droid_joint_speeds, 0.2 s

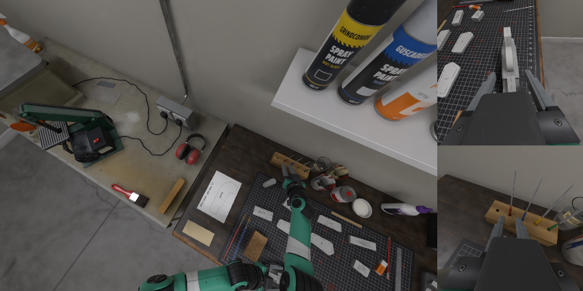R joints 17 12 61 29 -24 -36, 485 -295 916, 79 -3 -62, -4 -100 0, 24. L joints -77 7 65 38 -29 -49, 32 -262 904, -13 -76 -64, -99 17 0, 62. Torso joints 623. Base. Camera 255 8 1674, 36 5 -93, 15 -99 0

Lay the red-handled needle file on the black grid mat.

[-0.01, 0.21, -0.36, 0.14, 0.12, -0.14, 0.70, 0.28, -0.66, 1.04, 0.41, -0.23, -0.37, 0.22, 0.000, 0.000, 0.000, 0.00]
